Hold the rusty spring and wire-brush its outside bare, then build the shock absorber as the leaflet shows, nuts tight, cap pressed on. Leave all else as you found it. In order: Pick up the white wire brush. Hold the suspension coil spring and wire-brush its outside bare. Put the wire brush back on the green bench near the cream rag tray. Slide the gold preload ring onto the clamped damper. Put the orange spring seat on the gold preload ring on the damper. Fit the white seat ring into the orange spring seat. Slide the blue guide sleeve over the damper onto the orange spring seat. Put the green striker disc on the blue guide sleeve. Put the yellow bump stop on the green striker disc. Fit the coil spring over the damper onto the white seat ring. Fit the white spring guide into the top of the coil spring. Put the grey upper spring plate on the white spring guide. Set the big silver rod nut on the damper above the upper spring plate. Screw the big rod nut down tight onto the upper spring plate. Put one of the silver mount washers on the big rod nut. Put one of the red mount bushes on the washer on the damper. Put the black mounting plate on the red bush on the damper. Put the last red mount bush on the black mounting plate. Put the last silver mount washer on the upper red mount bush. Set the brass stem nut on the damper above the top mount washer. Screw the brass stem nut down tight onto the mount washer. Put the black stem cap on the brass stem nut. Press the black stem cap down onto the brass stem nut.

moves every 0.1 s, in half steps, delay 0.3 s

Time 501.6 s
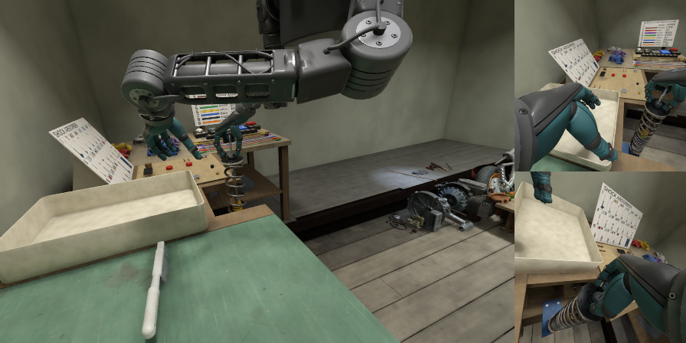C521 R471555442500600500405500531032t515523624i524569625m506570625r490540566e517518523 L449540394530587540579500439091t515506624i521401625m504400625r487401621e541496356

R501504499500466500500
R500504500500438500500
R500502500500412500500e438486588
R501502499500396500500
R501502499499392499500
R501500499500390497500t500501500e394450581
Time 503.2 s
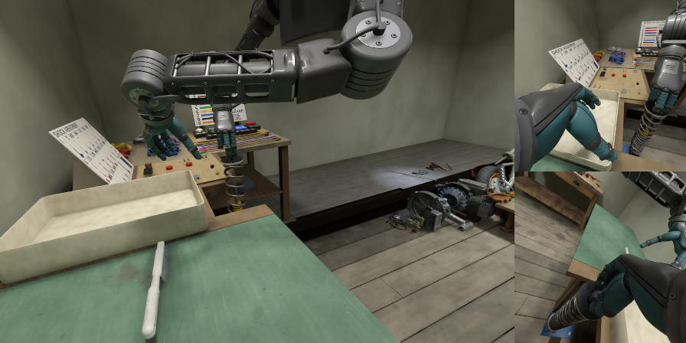C521 R472556441499600500520500402029t515523625i524568625m506568625r490540566e464492553 L449540394530587540579500439091t515506624i521401625m504400625r487401621e541496356

Ri500495500m500495500
Ri500494500m500495500
Ri500499500m500495500
Rt501506499i499497499m500498499
Rt501510498i499496498m500498498r500501499
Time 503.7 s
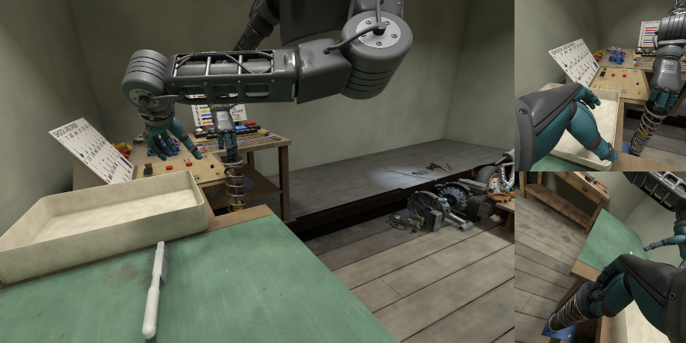C521 R472556441500600500521500402023t515524625i524562626m506561625r490540566e464491553 L449540394530587540579500439091t515506624i521401625m504400625r487401621e541496356

R500502500500510500500t501510498i499495498m500497498r500501498
R500502500500532500500
R501502499500558500500t501508498i499496499m499495498
R501502499500582500500t502509498r500500499
R500502500499600501500t503510498m499494498r500500499
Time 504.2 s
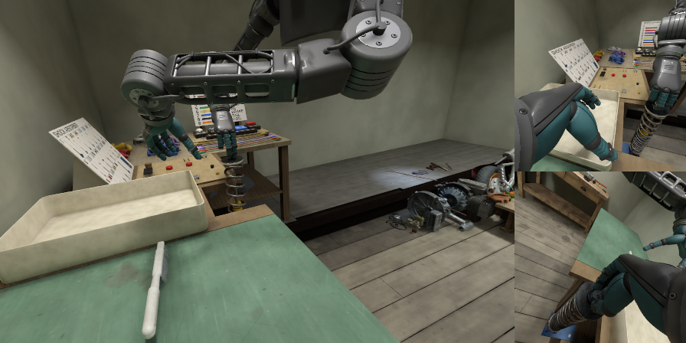C521 R472556441500600500515500401017t515527624i524558625m507559625r490541564e466493554 L449540394530587540579500439091t515506624i521401625m504400625r487401621e541496356

R500504500500608503500t504511498i500497499m500493497r500500498e609568477
R500504500501610501500t506512498m500492497
R500502500500612500500t507513497i499497499m500492496
R501502499499612501500t508515496i499496499e606552419
R501502499500612503500
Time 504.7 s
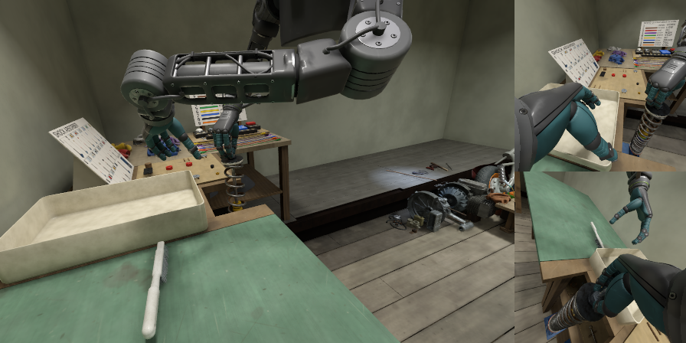C521 R471555441500600500437500422014t511528624i523556624m506558625r490541562e491509550 L449540394530587540579500439091t515506624i521401625m504400625r487401621e541496356

R501502499501606501500t510517496m499489495r500500499
R503502497500588500500t511518495i499496498e560512410
R503502494499562501500
R503502494501532501500t514519495i498494498m499487494r500501499
R503502494500512500500t516521494i498493498
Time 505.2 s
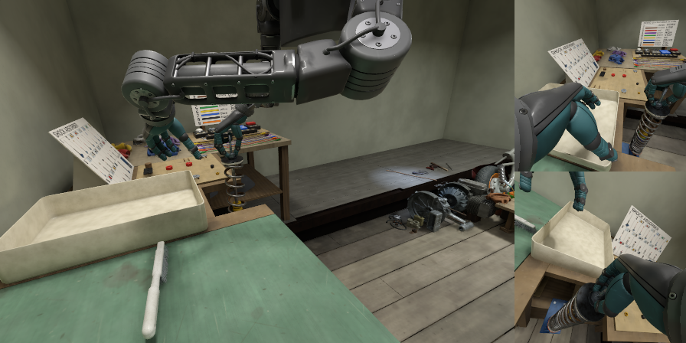C521 R471556443501600500400501510012t508529623i523555624m506559625r490541561e514518528 L450540394531587540579500439091t515506624i521401625m504400625r487401621e541496356

hold
Rt517523493i499491497m499485493r500500499
R501502493t512515496i499494497m499490495
Rt503503499i500499499m500498499r500500501
Rt499498500i499502500m499502500r500500501
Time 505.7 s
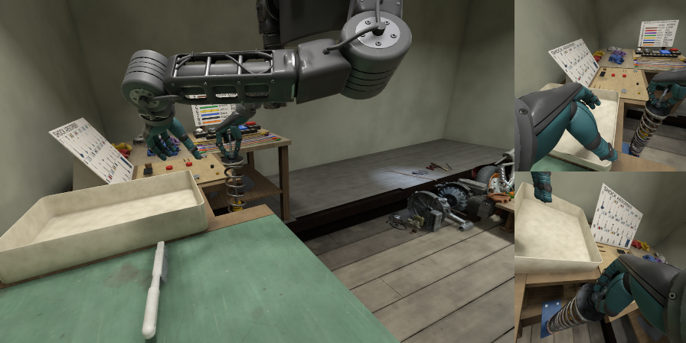C521 R471556443499600500405499530012t508530623i523556625m507559625r490542560e516518524 L449540395530587540579500439091t515506624i521401625m504400625r487401621e541496356

Rt500496500i500504500m500504500
Rt501493500i500509500m500509500
Rt506492501i500513500m500511500r500499503
Rt507494501i500510501r500499504
Rt506500501m500503500r500499504
hold
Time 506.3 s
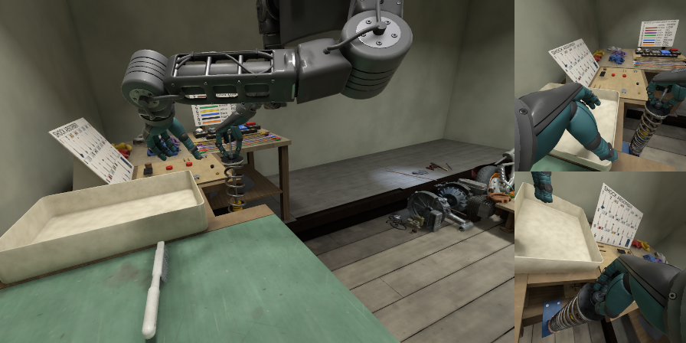C521 R471556442500600500405500530024t508524623i523562624m507565625r490542561e517518523 L449540394530587540579500439091t515506624i521401625m504400625r487401621e541496356

Rt501503500m500499500r500500502
R500500500500494500500t501502500
R500500500500470500500r500500501
R500500500500444500500
R500502500500418500500e441488580
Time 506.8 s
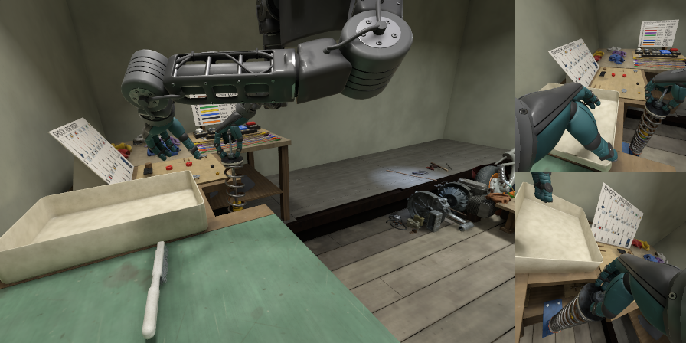C521 R471556442500600500405500530032t514523624i523570625m507571625r490540565e516518524 L449540394530587540579500439091t515506624i521401625m504400625r487401621e541496356

R501502499500400500500
R500500500500394500500
R500500500501394499500e400454581
R501502499500392497500
R500500500499392499500t499501500
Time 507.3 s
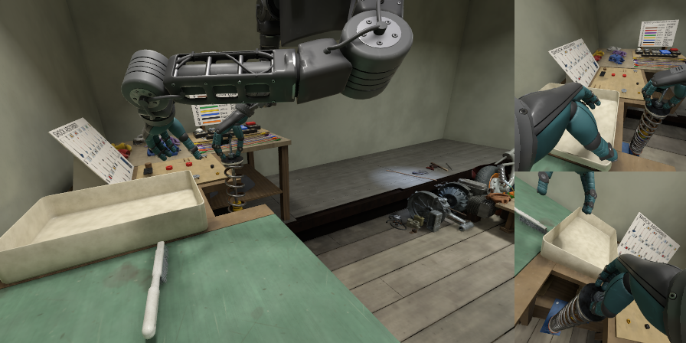C521 R472556441500600500407500463032t516523624i523570625m506570625r490540566e501513544 L449540394530587540579500439091t515506624i521401625m504400625r487401621e541496356

R500500500499392499500
R499502501499394499500
R497500500499400499500
R499500501500406497500
R499500499500406497500t499502500
